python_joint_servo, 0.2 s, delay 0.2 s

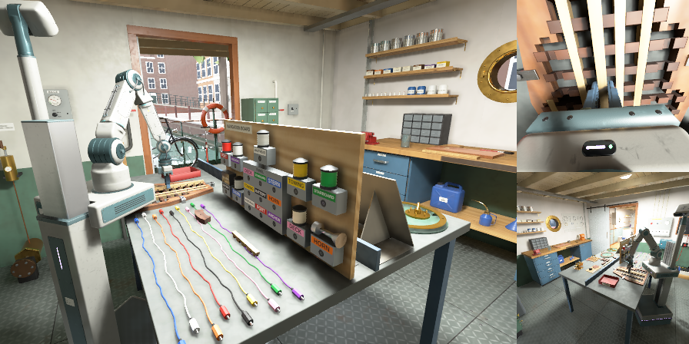R joints -18 34 -21 136 44 17 -4, 401 -6 906, -1 0 -100, -63 -78 1, 15. Torso joints 612. Base. Camera -754 -981 1348, 91 34 -25, 34 -94 -2
arm.servo_j([-0.312, 0.593, -0.370, 2.376, 0.771, 0.293, -0.066])
arm.gripper.move(0.015)
torso.move(0.612)
base.move(0.000, 0.000, 0.000)

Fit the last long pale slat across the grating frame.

arm.servo_j([-0.311, 0.602, -0.362, 2.369, 0.772, 0.290, -0.069])
arm.gripper.move(0.000)
